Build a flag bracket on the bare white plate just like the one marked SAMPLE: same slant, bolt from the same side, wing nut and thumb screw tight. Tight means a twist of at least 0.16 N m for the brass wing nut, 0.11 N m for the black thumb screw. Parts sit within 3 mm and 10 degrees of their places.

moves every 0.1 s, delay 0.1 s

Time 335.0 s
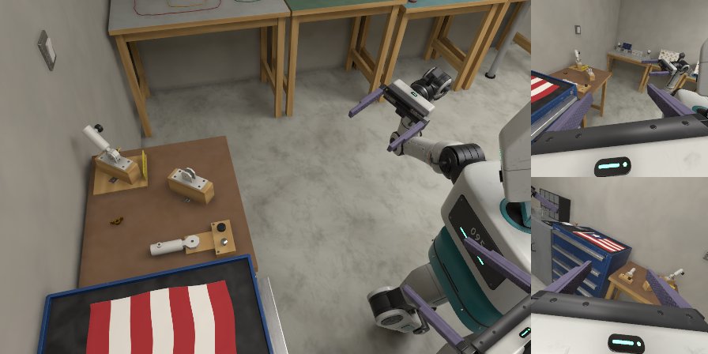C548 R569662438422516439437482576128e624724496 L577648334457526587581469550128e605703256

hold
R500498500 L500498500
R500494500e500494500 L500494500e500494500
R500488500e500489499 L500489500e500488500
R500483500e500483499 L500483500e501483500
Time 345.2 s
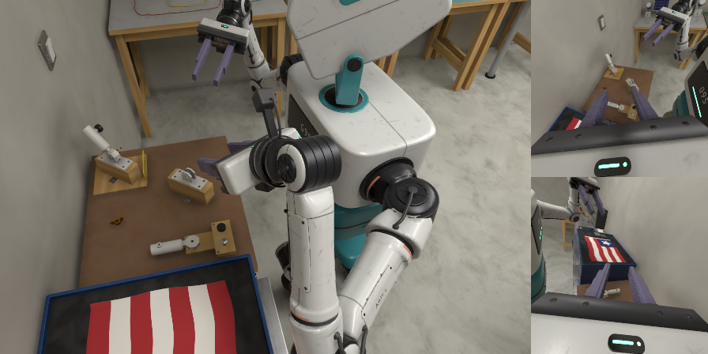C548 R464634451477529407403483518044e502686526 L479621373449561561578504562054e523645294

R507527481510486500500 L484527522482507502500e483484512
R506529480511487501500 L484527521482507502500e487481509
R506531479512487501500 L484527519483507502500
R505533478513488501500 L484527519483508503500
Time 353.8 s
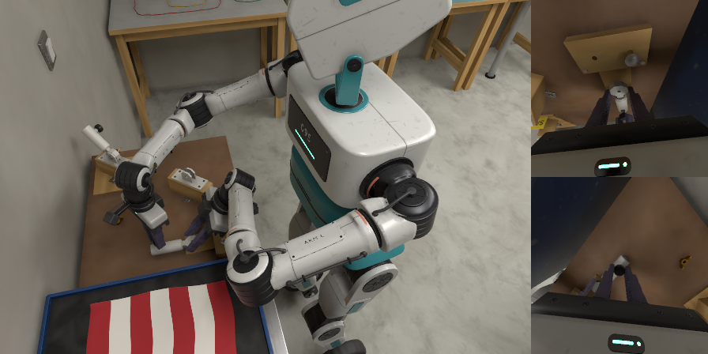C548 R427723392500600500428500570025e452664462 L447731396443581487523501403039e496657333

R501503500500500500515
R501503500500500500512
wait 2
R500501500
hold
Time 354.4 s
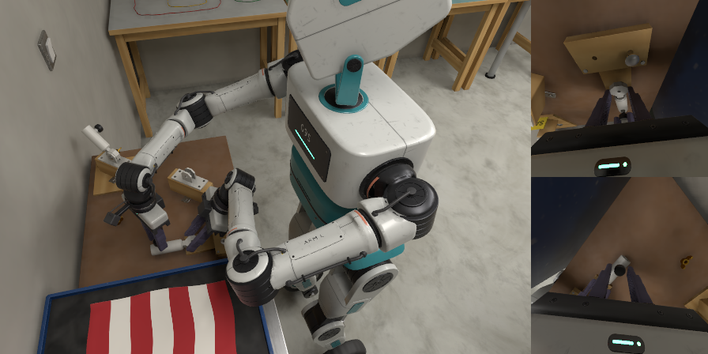C548 R428724392500600500428500570037e453665462 L447731396443581487523500403039e496657333

R501499499500496500500
R505500497500488500500
R508501500500483500500
R509500508500481500500
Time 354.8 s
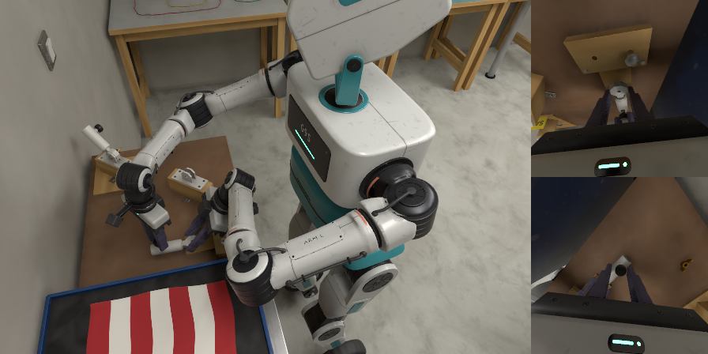C548 R429723391500600500423500564037e452664462 L447731396443581487523500403039e496657333

R513500511500481499500
R516501509500481499500
R518501503500480498500
R517500497500480499500
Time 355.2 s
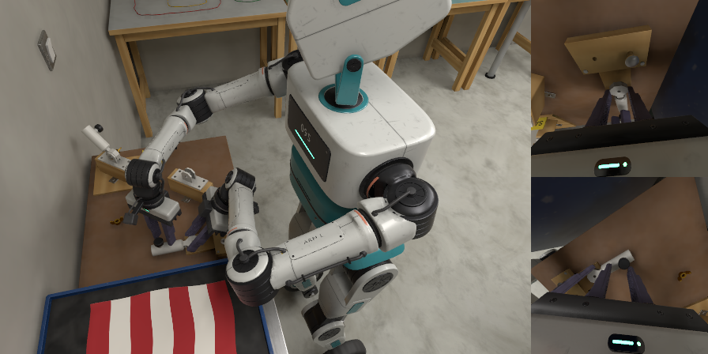C548 R433723395499600500408499540038e452664467 L448731396443581486524500403039e496657333

R512500493500481499500
R506500489499481499500
R502500486499480499500
R499500486499480500500
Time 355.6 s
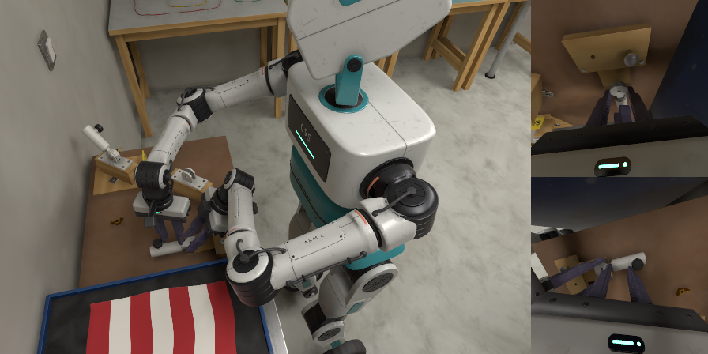C548 R438724393500600500401500512036e452664466 L447731396443581486525500403039e496658333

R497499489499481500500
R493499491500481500500
R488499494500481501500
R484500498499482501500
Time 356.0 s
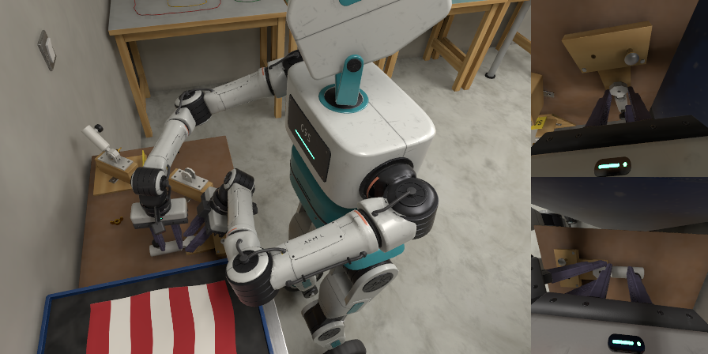C548 R437724389501600500401501483036e452662462 L446731396442581487523500403039e496657333

R485500505499482500500
R486500512500481501500
R487500517500481501500 L501500498500499500500
R488500518501481500500 L500500497
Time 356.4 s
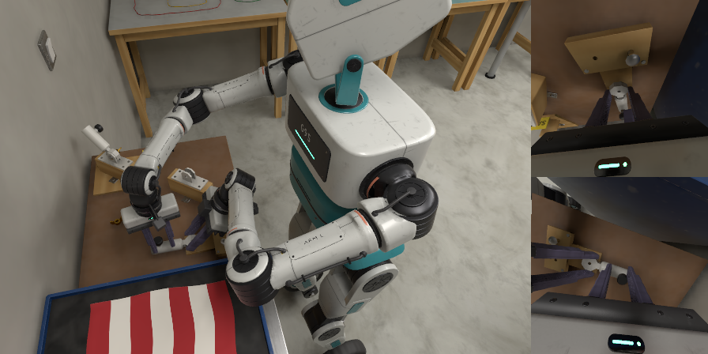C548 R431724390500600499410500456037e451660463 L447731397442581488521501402039e496657333

R490500518501482500500
R494501518501482500500
R499501518501481500500
R505501517501481500500
